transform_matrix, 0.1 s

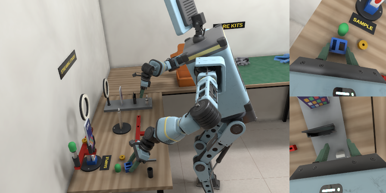R 509 -108 869, 31 6 -95, 20 -98 0, 56. L 417 565 818, 58 27 -77, 42 -91 0, 47. Base. Camera 75 1446 1703, 22 -85 -47, -97 -21 -9
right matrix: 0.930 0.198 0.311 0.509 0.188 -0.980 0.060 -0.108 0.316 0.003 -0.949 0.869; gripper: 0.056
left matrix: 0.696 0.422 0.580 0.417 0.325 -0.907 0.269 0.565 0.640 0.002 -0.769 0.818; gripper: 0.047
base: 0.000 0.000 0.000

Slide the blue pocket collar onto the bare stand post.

right matrix: 0.930 0.198 0.311 0.508 0.188 -0.980 0.060 -0.108 0.317 0.003 -0.949 0.870
left matrix: 0.668 0.491 0.559 0.416 0.378 -0.871 0.312 0.551 0.641 0.003 -0.768 0.844; gripper: 0.037
